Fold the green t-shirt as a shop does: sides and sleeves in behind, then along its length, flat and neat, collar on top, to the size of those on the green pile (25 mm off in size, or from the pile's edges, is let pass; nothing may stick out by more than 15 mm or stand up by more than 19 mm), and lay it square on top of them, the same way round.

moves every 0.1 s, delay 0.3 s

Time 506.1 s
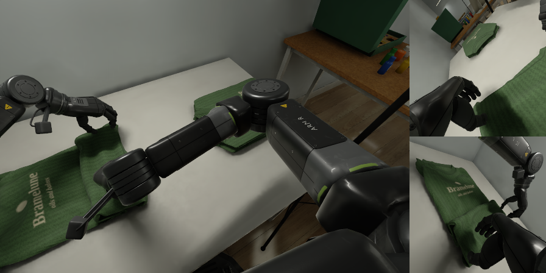C552 R450616295500600500420500560048t515515624i521578625m504578625r488578622l472580609e534569327 L419618353498599512414504450041t515481624i521425625m504426625r487425622l472423609e388571262 E480549

R506510500500514499500e493507495 L505508503
R505511499499515499500e492508494 L504508502500500501500
R504510500500514499500 L504508501
R503511500500510500500 L503509500
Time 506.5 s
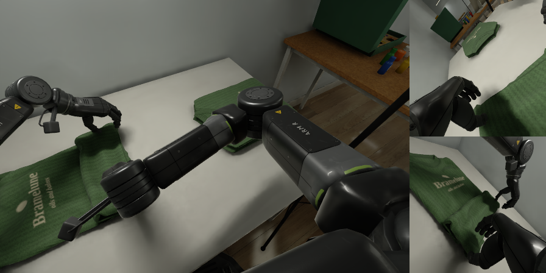C552 R452619296500600499434501576048t515515624i521578625m504578625r488578622l472580609e532573325 L421621355498599512414504450041t515481624i521425625m504426625r487425622l472423609e390572264 E480549

R502511500500505500500 L501509500
R501512500500502500500 L501510500
R501512499500502500500 L501510499
R501508499 L501506499
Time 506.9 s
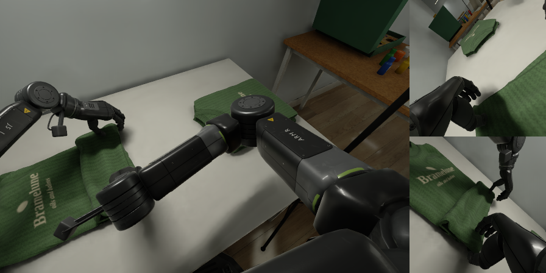C552 R453625296500600498448502585048t515515624i521578625m504578625r488578622l472580609e530577323 L422625355497599512414503450041t515481624i521425625m504426625r487425622l472423609e391574264 E480549

hold
hold
hold
hold
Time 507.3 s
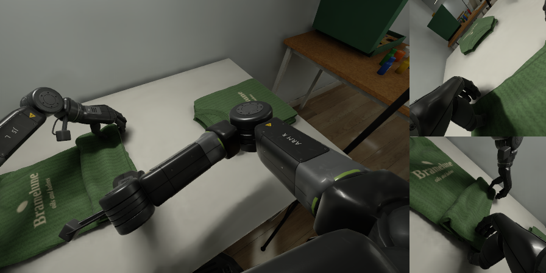C552 R453629296501600498450502586048t515515624i521578625m504578625r488578622l472580609e530579322 L422629355497599512413503450041t515481624i521425625m504426625r487425622l472423609e392576264 E480549

hold
Lt500499500
R501501499 L501501499
L501502500
R501502499 L501503500
R501502500 L501503500
R501503500 L501504500
R501503500
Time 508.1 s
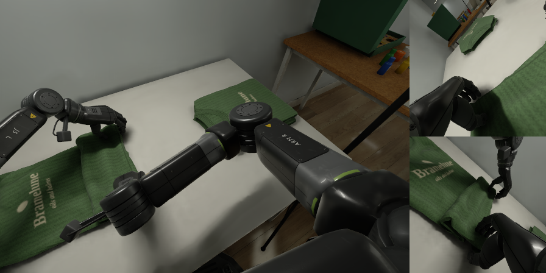C552 R453629296501600498450502586048t515515624i521578625m504578625r488578622l472580609e530580322 L422630356497599512414503450040t515480624i521425625m504426625r487425622l472423609e392576265 E480549

R501503500 Lt500501500
R501503500 L501502499
L501503499
hold
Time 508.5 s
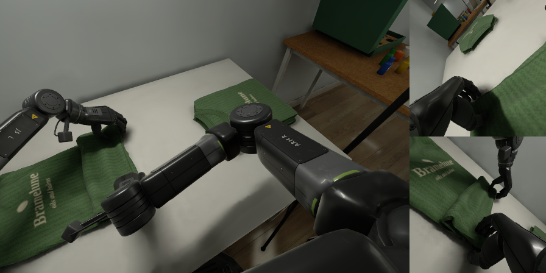C552 R453631296500600498450502586047t515515624i521578625m504578625r488578622l472580609e530580322 L422630356497599512414503450040t515480624i521425625m504426625r487425622l472423609e392576265 E480549

R502502499i500501501m500501501 L501503499
L501503499
hold
R501503500m500501501 L501504499t501501500
hold
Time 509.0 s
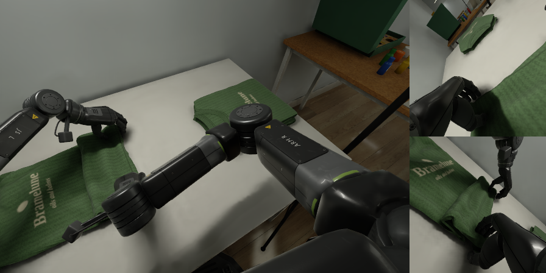C552 R453631296500600499450501586047t515515624i521577625m504577625r488578622l472580609e530581322 L421631356496599512414503450040t515481624i521425625m504426625r487425622l472423609e392576265 E480549

Ri501501500 Lt501501501
Lt501501501
Ri501502500
hold
Rt500505500i500496500m500496501r500495500l500496500 Lt501499500r500503500l500503500
Lt501492499i500503500m500502500r500505500l500506500
Lt500498500i500500501m500500501r500502500l500503500
R502502499t500505500i500497500m500499500r500495500l500495500 Lt501491499i500504500m500502500r500503500l500503500
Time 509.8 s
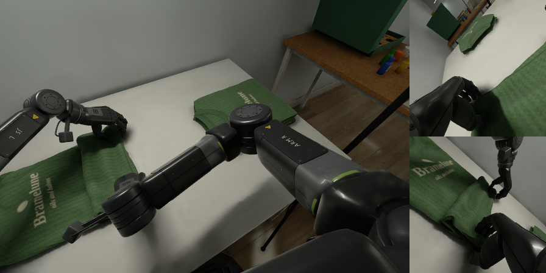C552 R453631296500600499450501586046t515516624i521577625m504577625r488578622l472579609e530581322 L422631356496599512414503450040t515481624i521425625m504426625r487425622l472423609e392576265 E480549

Rt500500501i500499500m500499500r500500499l500499500 Lt501491498i500505499m500503499r500503500l500503500
Rt500504500i500497500m500498500r500497500l500496500 L501503499t501493499i500504499r500504500
R502503499t500499500i500499500m500500501r500502500l500502500 Lt501498500m500502500r500504500l500503500
L502502499t501502501l500502500
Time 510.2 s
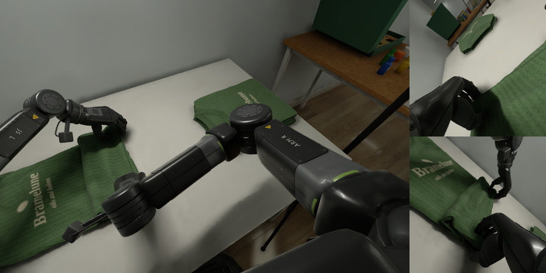C552 R453631296500600499450501586037t515522624i521573625m504573625r488572622l472574609e530581322 L421631356496599512414503450030t515474623i521429625m504428625r487430622l472428609e393576265 E480549

Rt500502500i500496500m500497500r500498500l500498500 L502503499t501496500i500502500m500502500
Rt500509499m500499500r500495500l500495500 Lt502487497i500507499m500505499r500501500l501502500
Rt501518496i500491498m500496499 Lt502482495i500510498m500506499r500501500
Rt499500500i500499500m500501501r500498500l500499500 Lt502487496r500502500l500503500
Rt500505499i500495499m500498500r500496500l500496500 L502503500t500497500i500503500m500503500r500504500l500504500
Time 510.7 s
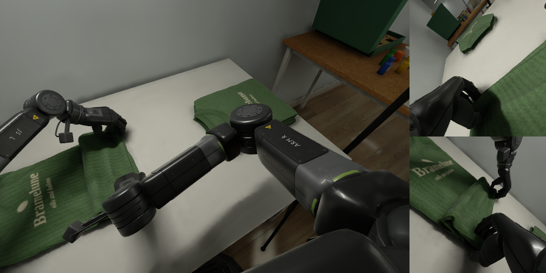C552 R453631296500600499450501586034t515522624i521572625m504571625r488572622l472573609e530581322 L421631356496599512414503450025t515471623i521432625m504430625r487433622l472431609e393577265 E480549

Rt501509498i500492499m500497500 Lt500504502i500500501r500504500
Rt501512497 Lt499506503i500499501r500504500l500503500
Rt500505498i500495499r500497500l500497500 L501503499t499506503l500502500
R501502499t500498501i500498500m500499501r500497500l500497500 L500504499t499507503m500500501r500503500l500502500
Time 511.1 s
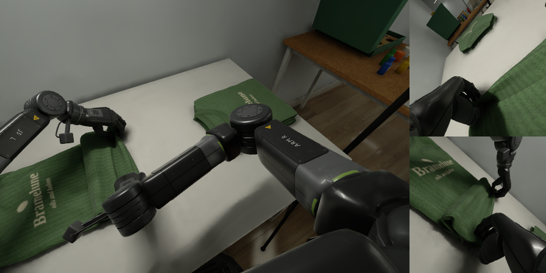C552 R453631296500600499450501586022t515531623i521567625m504569624r488567622l472569609e530581322 L422632356497599512414503450007t516459620i521438624m504436624r487436622l472435609e393577265 E480549

R501503499t499495502i500499500r500497500l500497500
Rt500494502i500500501m500501501 Lt499507502i500499500l500501500
Rr500498500l501498500 Lm500501500r500502499l500501500
Rt500496501 Lt499507502
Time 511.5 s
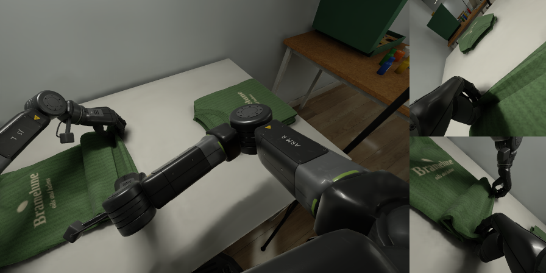C552 R453631296500600498450501586011t516538621i521563624m504564623r488563622l472565609e530581322 L422632356497599512414503450009t516461622i521437625m504436625r487439622l472438609e393577265 E480549

Ri500501500 L500504498
Rt500502500i500499500m500500501 Lt499507502
Rt500504499 Lt499508502m500499500r500498500l500498500
R502502499t500505499i500498500 Lt500509502i500500501r500495500l500495500
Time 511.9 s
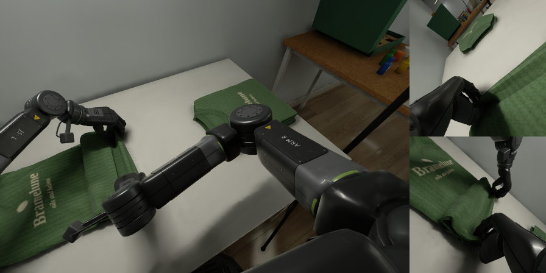C552 R453631296500600499450501586016t516532623i521562625m504564623r488561622l473562609e530581322 L422632357497599512414503450010t516462622i521436625m504437625r487441621l472439609e393577266 E480549

Rt500503500m500500501r500499500 L499505498i500499501r501494500l500494500
Rt500507499i500496499m500498501l500499500 Lt500504502i500503500m500503500r501499500l500499500
Rt501514495i500491497m500496500 Lt500499501i500503499m500502500r500504500l500504500
R502503499t502519492i499488496m500494499r500498500l500498500 L499504498t501490497i500508497m500504498
Rt502515494r500498500l500498500 Lt502481493i499512496m500506498r500504500l500504500
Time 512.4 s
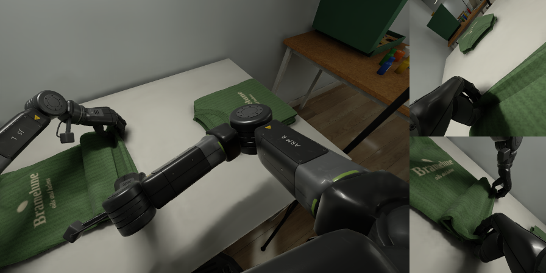C552 R453631296500600499450501586011t516536623i521562625m504563624r488560622l473562609e530581322 L422632356497599512414503450013t515464622i521435626m504436625r487436621l472434609e393577265 E480549

Rt501511496i499491498r500498500 Lt502484494
R502503499t501509497i500492498m500497500l500498500 Lr500502500
Rt501507497i500493498m500498500r500498500 Lt502490496i500508498r500502500l500502500
Rt501504499i500495499l500498500 L501504499t501493498i500507499r500503500
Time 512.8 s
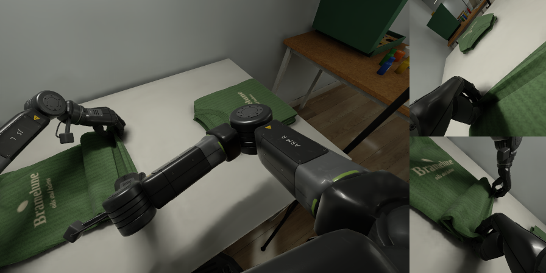C552 R453631296500600499450501586003t516542621i520559624m504560624r488558622l473560609e530581322 L421632356497599512414503450002t515457621i521440624m504439624r487441622l472439609e393577265 E480549

R502503498t501510496i500492497m500497499r500498500 Lt502488495i500510497m501505498
Rt502516493i500489496m500495499 Lt502485494i500511496m501506498l500502500
Rt502517493i500488496 Lm500506498r500502500
L501504499m500506498
Ri499488496 Lt502484493i499511496
Rt502517492m500495498r500498500l500499500 Li499512496m501507498
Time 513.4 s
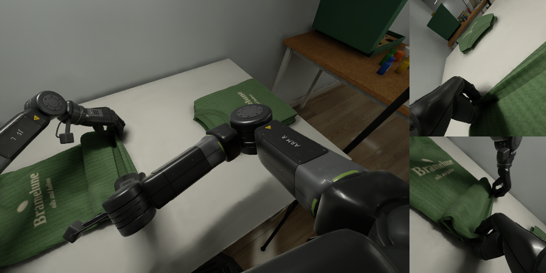C552 R453631296500600499450501586002t516542622i521558625m504559624r488556622l473558609e530581322 L421632356497599512414503450001t516457621i521441625m504441625r487444622l472442609e393577265 E480549

Ri499487495m500494498 Ll500501500
R502503499
Lm500507497r500502500
Lt502483493
Rt502518492
hold
Li499513495l501501500
Rl500499500
hold
R502501499 L501502499
R502498500 L501499499
R502494501 L501495500
R502489501 L501490500
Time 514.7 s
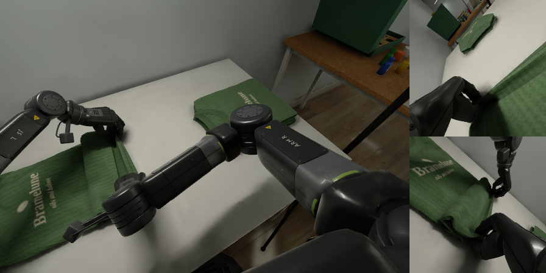C552 R453631296500600498450501586002t516542622i521559625m504559624r488555622l473556609e530581322 L422632356497599512414503450000t516456622i521441625m504441625r487445622l473444609e393577265 E480549

R503485502500500499500 L503484501m500507497
R504482504 L504480502t502483492
R506482505 L506480503501500499500
R507483506 L507483504
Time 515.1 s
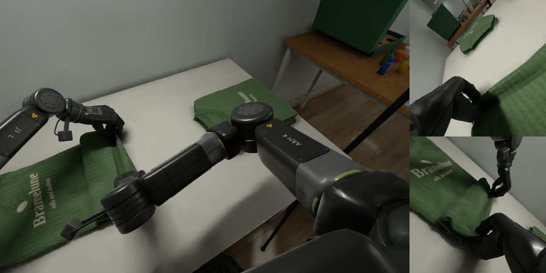C552 R454628297501600498450502586002t516542622i521559625m504558624r488555622l473556609e530579322 L422629356497599511414503450000t516456622i521441625m504441625r487446622l473445609e393575265 E480549

R510484508 L511483506501500499500
R514484510 L514483508501500499500
R518484512e520487510 L518484509502500498500r500501499
R521485513501500500500 L519485510
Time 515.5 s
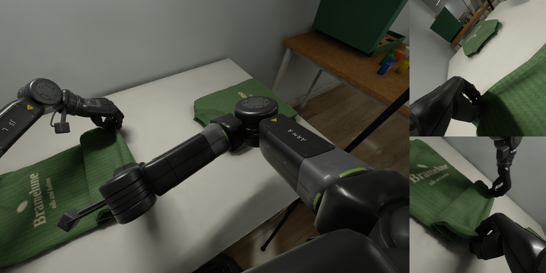C552 R456621299501600498450502586002t516542622i521559625m504558624r488555622l473556609e533576325 L424621358498599513414505450000t516456622i521441625m504442625r487446622l473445609e393572267 E480549

R522487513 L521487511502500499500
R523489513 L521489512502500499500
R522493513 L521493511502500498500
R521496512500500501500 L520496511
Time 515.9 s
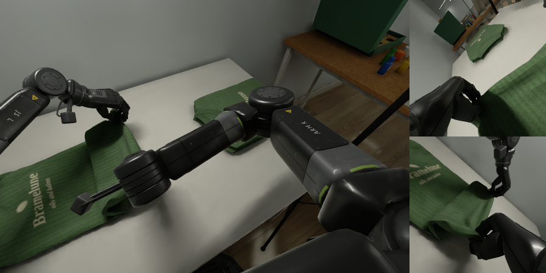C552 R464615305501600499450502586002t516542622i521559625m504558624r488555622l473556609e541571328 L432615363500599515414508450000t516456622i521441625m504442625r487447621l473445609e396570270 E480549

R521499512 L520499511502499498500
R522501512 L520501511502499498500
R522502512e530495500 L520502510502500498500
R522503512e530494499 L520503510502500498500
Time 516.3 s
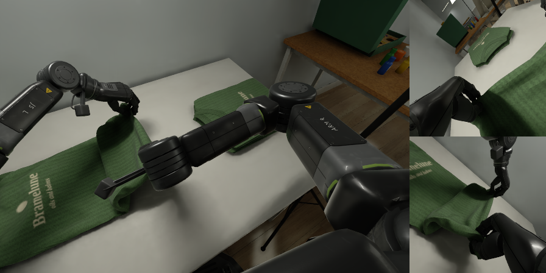C552 R471613309501600499450501586002t516542622i521559625m504558624r488555622l473556609e550570329 L439614367502599516414510450000t516456622i521441625m504442625r487447621l473445609e399570273 E480549

R522505512 L520505510503500498500
R522506512 L520506511503500498500
R521506511 L519506510502500498500
R521506511 L518506509502500498500
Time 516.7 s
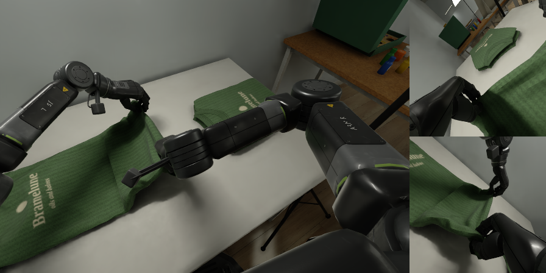C552 R481615315500600499450501586002t516542622i521559625m504558624r488555622l473556609e565568328 L448616372505598520415515450000t516456622i521441625m504442625r487447621l473445609e406571278 E480549

R519507510 L517507509502500498500
R517508509 L516508508
R516509508 L515509507501499499500
R515511507 L513510507
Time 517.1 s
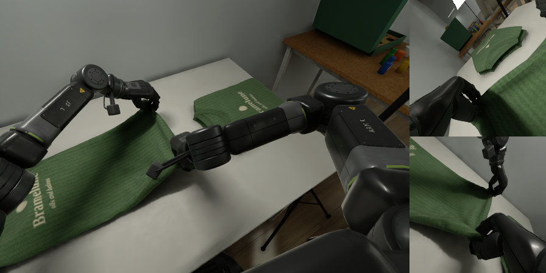C552 R489618320500600499450501586002t516542622i521559625m504558624r488555622l473556609e576568326 L455619377508597522415518451000t516456622i521441625m504442625r487447621l473445609e413573281 E480549

R514513507e517499493 L512513506
R513515507501500500500 L512514506
R512514506 L511514505
R509513504 L509512503
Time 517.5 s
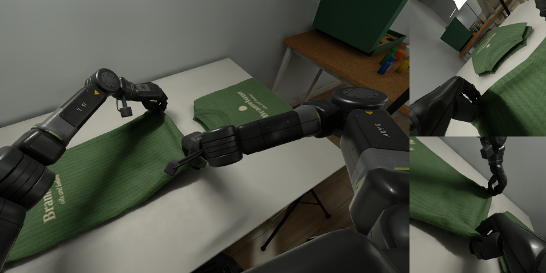C552 R495623324501600499450501586002t516542622i521559625m504558624r488555622l473556609e584568322 L461623380509597523415519450000t516456622i521441625m504442625r487447621l473445609e420574284 E480549

R507510503 L506510501
R504508502 L503508501
R502504501 L502504500
hold
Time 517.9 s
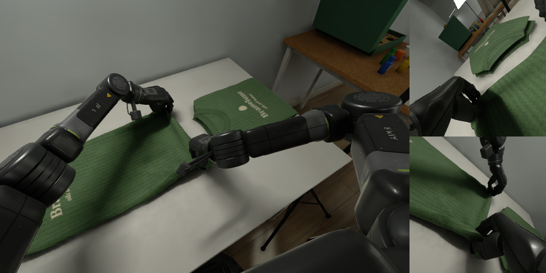C552 R499628326500600499449501586002t516542622i521559625m504558624r488555622l473556609e589569320 L464629382509597523415519450000t516456622i521441625m504442625r487447621l473445609e427575286 E480549

hold
L499499499
hold
hold
hold
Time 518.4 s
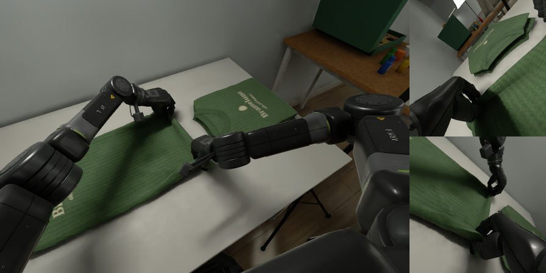C552 R500629327501600500450501586002t516542622i521559625m504558624r488555622l473556609e590570319 L465630382509597523415519450000t516456622i521441625m504442625r487447621l473445609e430575286 E480549

hold
R499499498
R498499498
hold
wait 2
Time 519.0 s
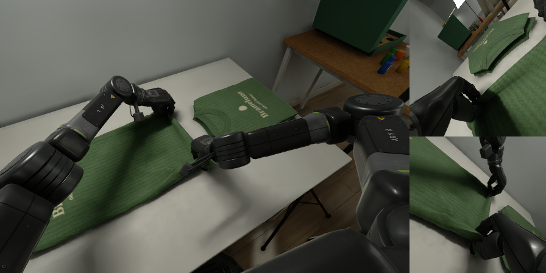C552 R500629326500600500450501586002t516542622i521559625m504558624r488555622l473556609e589570319 L465630382509597523415519450000t516456622i521441625m504442625r487447621l473445609e430575287 E480549

Lt502485493i499513495r500499500e501495502
Lt501497498i500504498m500499499r500492501l499493501
L499498499t500515502i500491500m500488500r500485501l499484501
L499498498501501500500t499526503i500484500m500483500r500482500l500481500
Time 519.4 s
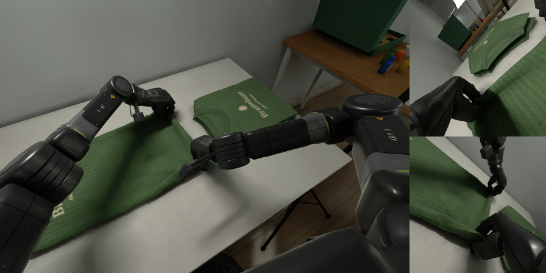C552 R499630326501600500450501586002t516542622i521559625m504558624r488555622l473556609e589570320 L465630382509597523415519450000t516456622i521441625m504442625r487447621l473445609e430574287 E480549

L499497498t499528503i500482501m500484501l500488500
L499497498t499523501i500490500m500492500r500490500l501491499e496496501
L499497498t500517500i500497500r500494500l500495499e496495501
L498496498e496496501
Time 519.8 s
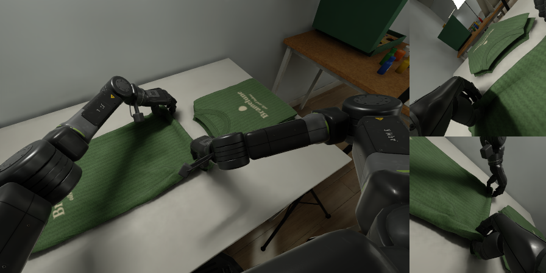C552 R499630326500600499450501586002t516542622i521559625m504558624r488555622l473556609e589570320 L465630383509597524415520451034t515475624i521427625m504426625r487429622l472427610e429574287 E480549

L498493498l500498500e495496500
L498488498
L498482497t500499500
L498478496t500493500
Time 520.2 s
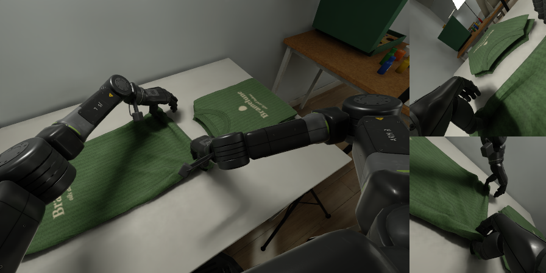C552 R499630326500600500450501586002t516542622i521559625m504558624r488555622l473556609e589570320 L465629382508597523415519451052t515491624i521424625m504424625r487423622l472422609e427572287 E480549

L497477495499500500500t500492500
L496478494499500501500t500493500
L493479492498500502500
L489480489498500502500
